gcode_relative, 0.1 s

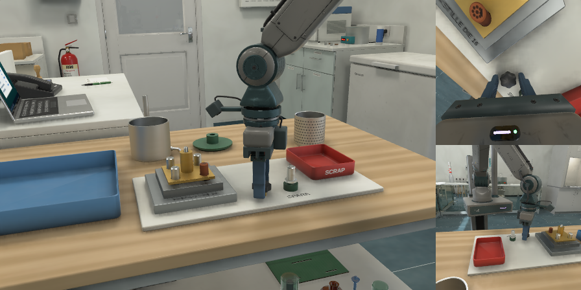R 563 78 28, -1 0 -100, 70 -71 -1, 44. Base. Camera 24 495 333, 81 -49 -31, -53 -85 -3

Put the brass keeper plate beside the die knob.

G91 G1 X0.1 Y0.1 Z6.3
